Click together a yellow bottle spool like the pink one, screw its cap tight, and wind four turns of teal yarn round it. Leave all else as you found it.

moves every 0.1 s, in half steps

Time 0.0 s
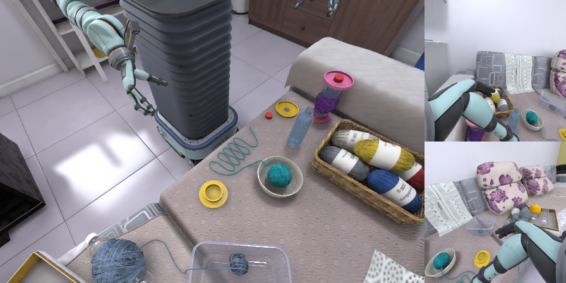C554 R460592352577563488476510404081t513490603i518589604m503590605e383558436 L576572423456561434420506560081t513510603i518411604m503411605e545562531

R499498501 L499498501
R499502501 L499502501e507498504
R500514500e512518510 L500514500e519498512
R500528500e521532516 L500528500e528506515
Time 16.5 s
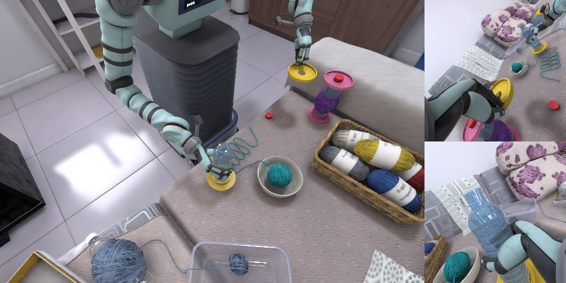C554 R508639328593537500499503400028t515518603i518558604m504559605e412613398 L576614418503598479490522597000t513467604i519458605m504457605e586572523

R559474579501478498500
R562478578501478498500
R565482576501478498500
R570488571501476498500e522506485
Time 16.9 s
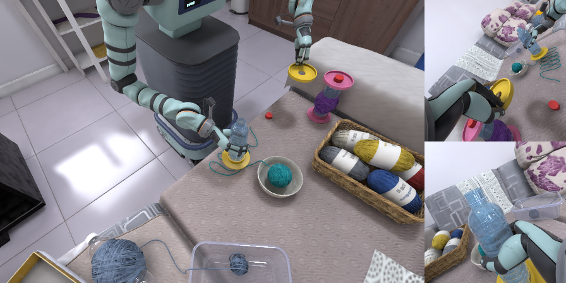C554 R522635346592536515515503401028t515518603i518558604m504559605e415615402 L576614418503598478490522597000t513467604i519458605m504457605e586572523

R574492569500476500500e527508476
R575496567500476500500
R577498564501476498500
R581502559501476498500
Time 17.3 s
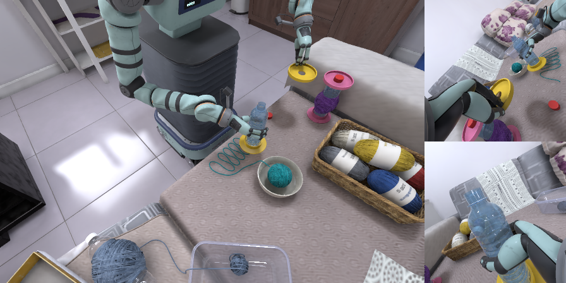C554 R539635361588535531532503405028t515518603i518558604m504559605e423617398 L577614418503598478490522597000t513467604i519458605m504457605e586572523

R585508552501476498500t503517497
R587514545501476498500
R590516537500478500500 L497496498
R586520530500480500500 L490494485
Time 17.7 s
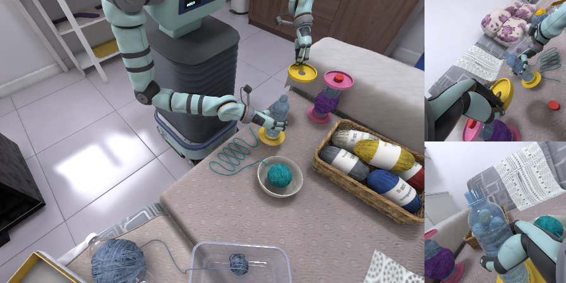C554 R559639372582534546548503412028t516518603i518558604m504559605e438618390 L576614417503598479490522597000t513467604i519458605m504457605e586573522

R575522526500482500500 L483490470
R552524518500488500500 L475488451
R532524509 L469486437
R516520504502498501500 L467490433498494499500
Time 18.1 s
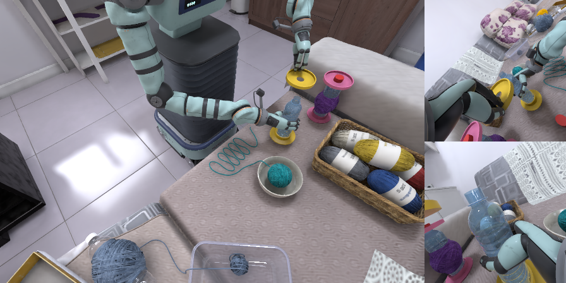C554 R569645376578534552554503416028t516518603i518558604m504559605e450617383 L571613405503598479489522597000t513467604i519458605m504457605e588582510

R505516503 L466496435497490498500
R500512500 L466500437497488498500
R498508499 L468502438497486496500
R498506499 L467504440497484496500
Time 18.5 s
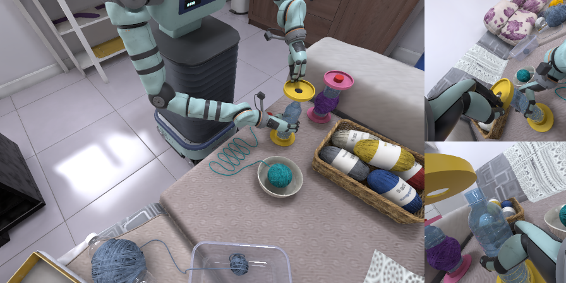C554 R570648376578534552555504416028t516518603i518558604m504559605e452616382 L565614391507597477480524595000t514467604i519458605m504457605e584597492

R497502501 L470504444497484496500
R497500501 L479506463
L492508486498496499500
L497504498
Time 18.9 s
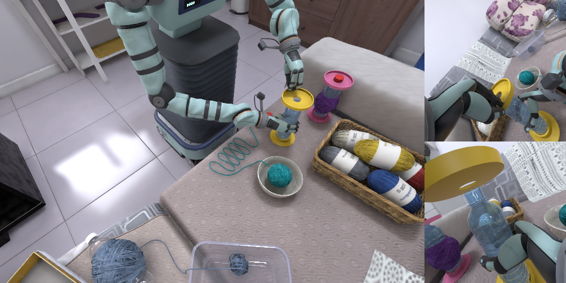C554 R570648376578534552555503416028t516518603i518558604m504559605e452616382 L562616384510597477474525593000t514467604i519458605m504457605e578603482

hold
hold
hold
L502502501498500499500
L503506502i497513494m500508496
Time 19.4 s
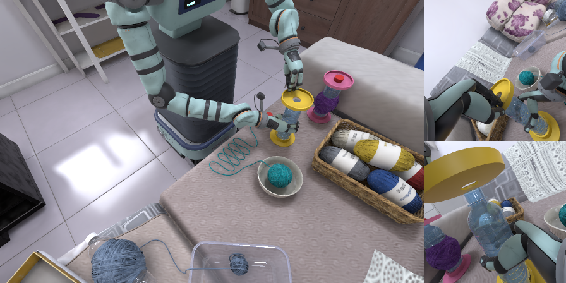C554 R570648376578534552555503416028t516518603i518558604m504559605e452616382 L562616384510597476474525593000t514467604i519458605m504457605e577603482

L503508502498500499500
L502510501
L502506501
Rt503517496m499495499 L503502502t502481492i500512495
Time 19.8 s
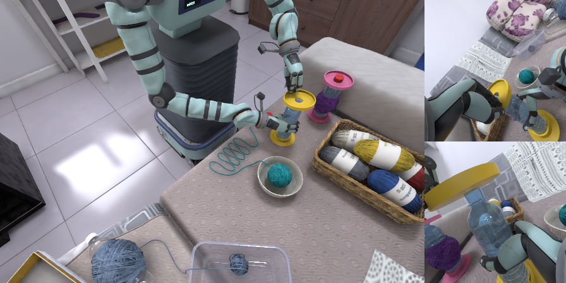C554 R570648376578534552555503416028t516518603i518558604m504559605e452616382 L562618385510596476474526593000t513467604i516457605m503458605e577603484

L500500500
L496500500
L491498500
hold
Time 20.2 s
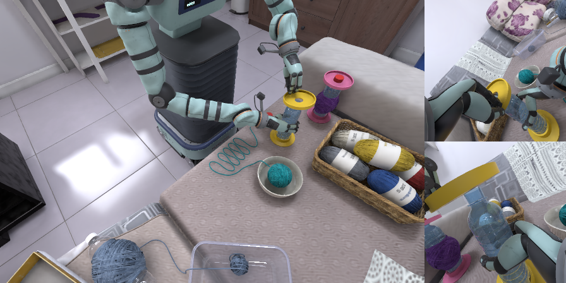C554 R570648376578534552555503416028t517518603i518558604m503559605e452616382 L562619384510596476474526593000t513467604i517457606m503458605e577604484

L498500499
L502502501
L502508501t501481491i500513494m501506496
L500512500
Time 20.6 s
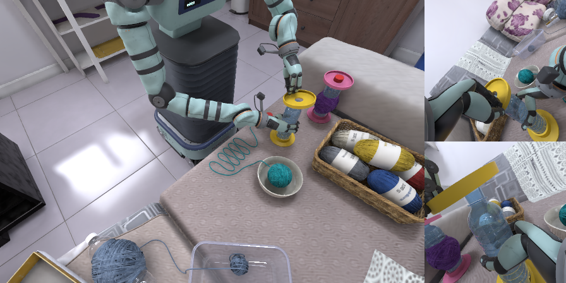C554 R570648376578534552555503416028t517518603i518558604m503559605e452616382 L562620384510596475474526593000t513467604i516458605m503458605e576604484

hold
L499502502t502479491i502509496m500504498
hold
hold
